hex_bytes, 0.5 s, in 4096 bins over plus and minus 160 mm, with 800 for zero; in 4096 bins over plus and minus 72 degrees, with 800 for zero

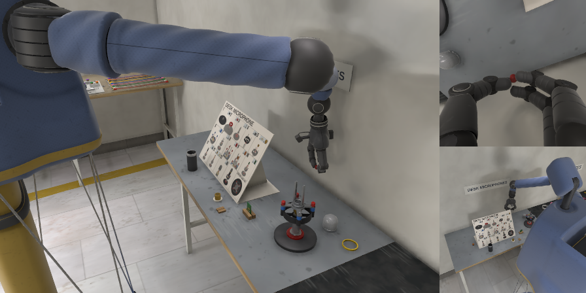R 357 668 1126, 12 99 5, -1 -5 100, 1, tips 0 -14 158, 15 14 160, -15 6 158. Base. Camera 797, -1 45 89, 100 3 0

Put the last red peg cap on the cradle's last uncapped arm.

8743165798447D7A0FFFF800800800800800800800800800800800800
